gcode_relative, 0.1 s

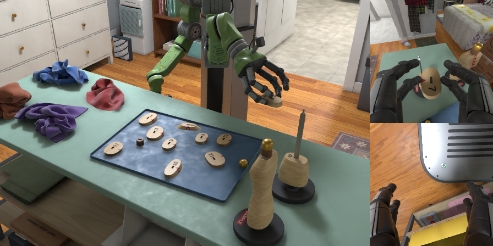R 179 -182 447, 0 0 -100, 0 100 0, 126, tips 18 -74 147, 18 74 147, -18 74 147, -18 -74 147. L 306 815 1091, -12 85 -51, 99 14 0, 45, tips 18 30 146, 18 -31 147, -18 -27 146, -18 26 146. Base. Camera 1031 1576 1627, -43 -74 -52, -86 51 -1

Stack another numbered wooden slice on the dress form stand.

T2 G91 G1 X-11.5 Y17.9 Z4.1 A0.0 B0.1 C2.1 S45.4
